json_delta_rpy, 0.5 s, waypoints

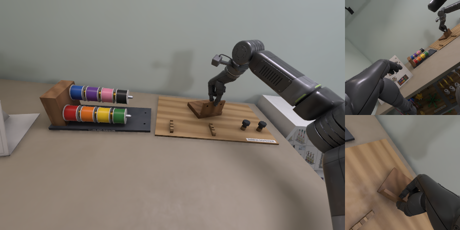R 638 -440 880, -25 0 -97, 97 -2 -25, 0, tips 15 35 124, 16 54 125, 6 43 71, -10 40 63, -21 39 57. L 200 330 1067, 45 -21 -87, -79 37 -50, 96, tips 15 12 123, 21 -106 124, 4 -106 125, -13 -107 122, -28 -104 102. Base. Head -24 20. Camera 239 -38 1174, 71 -38 -59, -39 -91 13

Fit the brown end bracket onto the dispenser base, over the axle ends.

{"right": {"position": {"x": 10.3, "y": -4.6, "z": -0.5}, "thumb": {"thumb_x": 1.4, "thumb_y": 16.4, "thumb_z": -5.9}, "index": {"index_x": 3.5, "index_y": -17.1, "index_z": -7.1}, "middle": {"middle_x": 0.0, "middle_y": 0.1, "middle_z": -5.5}, "ring": {"ring_x": 0.1, "ring_y": 0.5, "ring_z": -5.4}, "little": {"little_x": 0.1, "little_y": 0.6, "little_z": -3.5}}, "left": {"position": {"x": -0.2, "y": 0.0, "z": 0.0}}, "base": {"forward": 0.0, "left": -0.1, "turn_left": 0.0}}
